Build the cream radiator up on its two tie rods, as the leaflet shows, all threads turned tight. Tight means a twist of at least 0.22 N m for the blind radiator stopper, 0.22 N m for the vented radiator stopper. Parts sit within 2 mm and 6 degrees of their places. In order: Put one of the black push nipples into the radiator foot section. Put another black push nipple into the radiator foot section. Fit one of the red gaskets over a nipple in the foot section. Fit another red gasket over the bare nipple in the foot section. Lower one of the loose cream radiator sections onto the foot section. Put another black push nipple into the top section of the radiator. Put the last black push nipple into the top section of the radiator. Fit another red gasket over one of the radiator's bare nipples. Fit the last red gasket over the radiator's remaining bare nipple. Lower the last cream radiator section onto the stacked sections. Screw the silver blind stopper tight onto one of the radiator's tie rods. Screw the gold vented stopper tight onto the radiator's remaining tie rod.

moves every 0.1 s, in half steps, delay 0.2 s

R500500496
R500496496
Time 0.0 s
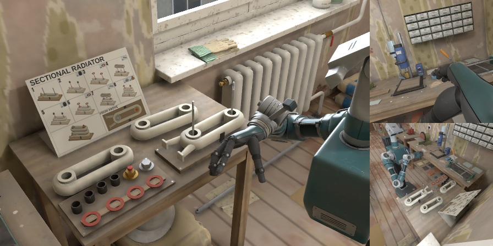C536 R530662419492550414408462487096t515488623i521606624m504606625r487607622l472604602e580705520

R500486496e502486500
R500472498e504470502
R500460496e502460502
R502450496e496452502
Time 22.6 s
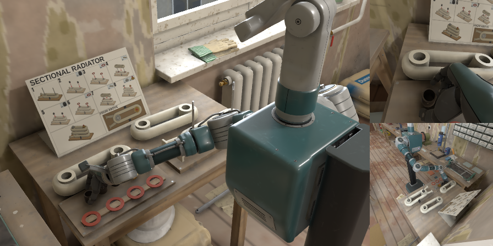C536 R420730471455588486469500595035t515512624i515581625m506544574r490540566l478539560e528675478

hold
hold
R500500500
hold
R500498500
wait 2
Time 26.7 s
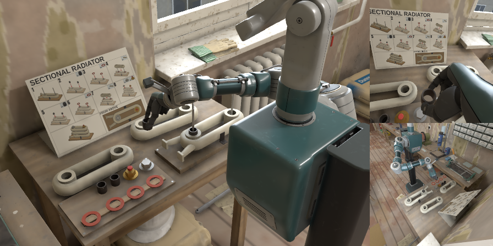C536 R469684509453588492484500599017t515523624i515566625m507545563r490543556l478542551e575654511

R584472560500506498500e588470496
R584478562500506498500e591472491
R586486560500508500500e589474484
R586492562502508500500e590476478
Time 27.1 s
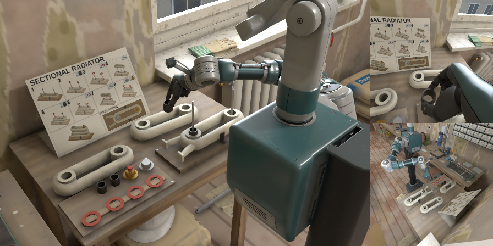C536 R486677523453588495489500599017t515523624i515566625m507545563r490543556l478542551e593647512

R586496562502506500500e584474474
R586496562500506500500e576472471
R586498562500508500500e572474469
R586498562500508500500e564474469
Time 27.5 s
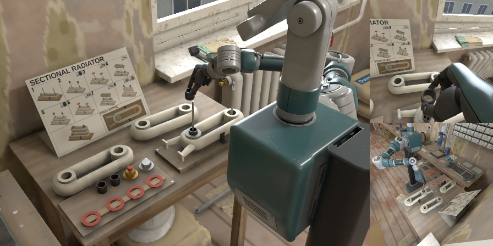C536 R504675537453588497494500600017t515523624i515566625m507545563r490543556l478542551e612642508

R586498562500506500500e558472468
R586498562500506500500
R586498562502508500500
R578498556502508498500
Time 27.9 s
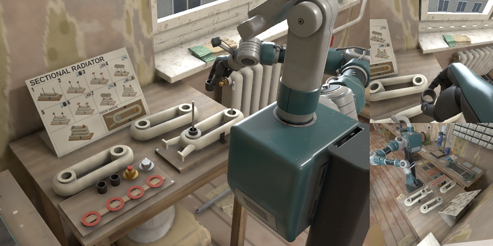C536 R523675551453588499499500600017t515523624i515566625m507545563r490543556l478542551e626636502

R569498549500506498500
R552498536500504500500
R534498525
R517498509
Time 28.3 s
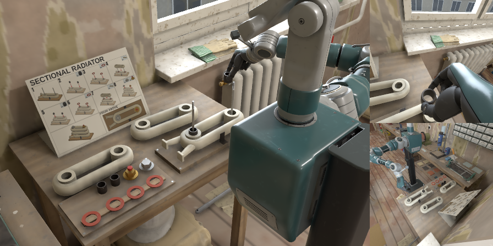C536 R539675564453588502504500600017t515523624i515566625m507545563r490543556l478542551e634632497

R506498500
hold
hold
hold
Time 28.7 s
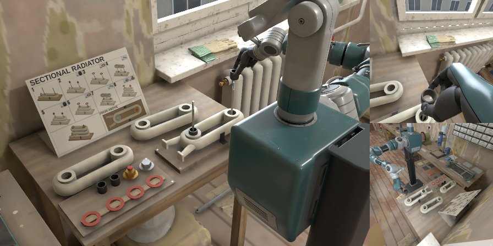C536 R544675568453588502505500600017t515523624i515566625m507545563r490543556l478542551e636631495

hold
R498498494
hold
R498498496
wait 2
R498514496
R498534496
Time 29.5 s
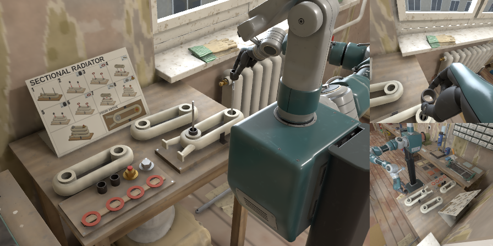C536 R544675567453588502505500600017t515523624i515566625m507545563r490543556l478542551e635631495

R498560498
R500578500
R500594498
R500598496
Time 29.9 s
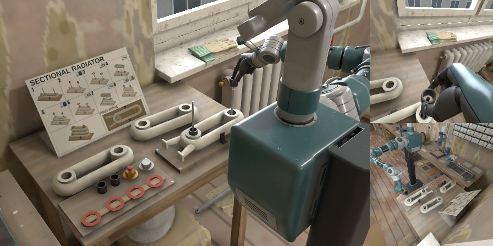C536 R544684568453588502505500600017t515523624i515566625m507545563r490543556l478542551e635633495

R498588496
R498576496
R500558498
R500542498
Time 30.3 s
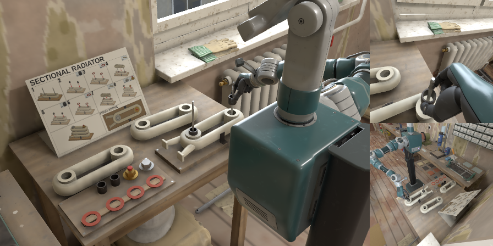C536 R544704568453588502505500600017t515523624i515566625m507545563r490543556l478542551e633638497

R500522498
hold
hold
hold
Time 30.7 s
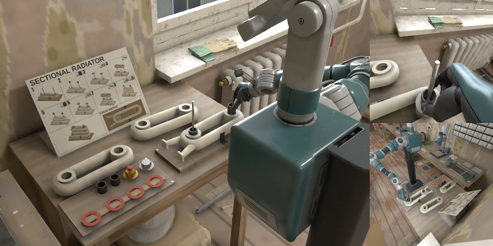C536 R544712568453588502505500600017t515523624i515566625m507545563r490543556l478542551e631642498

hold
hold
R500496498
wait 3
R500502496
